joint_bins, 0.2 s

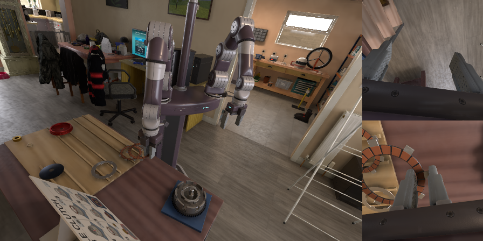R joints 28 8 49 110 3 13 26, 300 -314 124, 1 1 -100, 84 55 1, 21. L joints -17 2 26 120 0 32 17, 333 108 238, 0 0 -100, 0 100 0, 94. Torso joints 787. Base. Camera 841 -518 665, -73 46 -51, 45 88 15

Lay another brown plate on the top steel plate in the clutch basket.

103 143 117 110 123 142 152 1 128 128 128 128 128 128 128 255 128 128 128 128
